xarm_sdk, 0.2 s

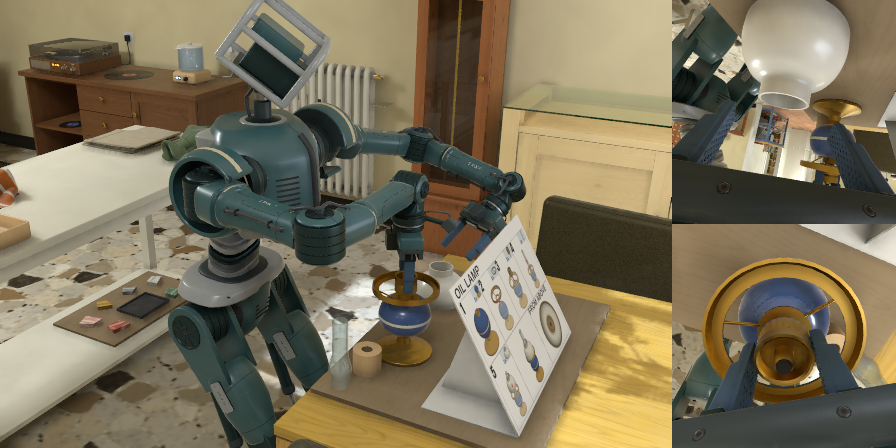R 383 -9 185, 0 0 -100, 54 -84 0, 47. L 383 308 135, -39 -67 -62, 87 -50 -1, 85. Base. Camera 939 -1313 894, -45 81 -38, 87 49 0
right.set_servo_cartesian([383.2, -8.8, 185.2, -180.0, -0.1, 32.9])
right.set_gripper_position(361)
left.set_servo_cartesian([382.9, 308.2, 135.0, -179.3, 51.4, 60.6])
left.set_gripper_position(658)
base.move(0.0, 0.0, 0.0)

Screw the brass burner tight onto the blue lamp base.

right.set_servo_cartesian([383.3, -10.2, 185.2, -180.2, 0.3, 4.9])
right.set_gripper_position(331)
left.set_servo_cartesian([383.0, 308.0, 135.4, -179.3, 51.3, 60.6])
